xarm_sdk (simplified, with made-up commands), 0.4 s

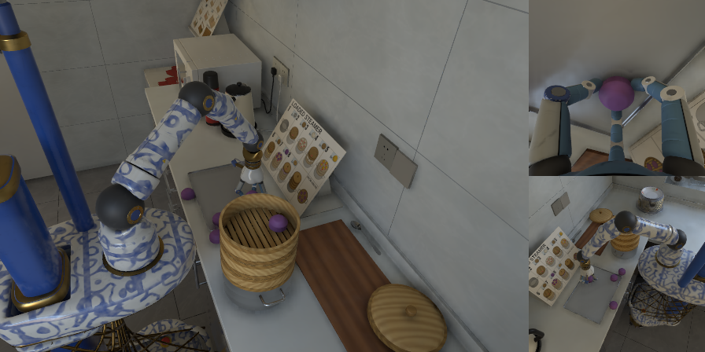R 504 265 21, 0 0 -100, 100 0 0, 47, tips 0 -32 146, 27 15 146, -27 15 146. Base. Camera 121 -741 968, 31 72 -62, 93 -37 3
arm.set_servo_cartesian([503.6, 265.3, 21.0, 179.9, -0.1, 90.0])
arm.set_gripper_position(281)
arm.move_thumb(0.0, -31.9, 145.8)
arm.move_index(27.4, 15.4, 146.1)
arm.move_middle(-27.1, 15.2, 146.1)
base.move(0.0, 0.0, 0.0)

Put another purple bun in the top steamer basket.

arm.set_servo_cartesian([503.5, 265.1, 58.0, 180.2, 0.0, 89.5])
arm.set_gripper_position(194)
arm.move_thumb(0.0, -29.0, 145.0)
arm.move_index(21.6, 12.8, 144.4)
arm.move_middle(-22.3, 12.5, 144.7)
base.move(0.1, -0.1, 0.0)
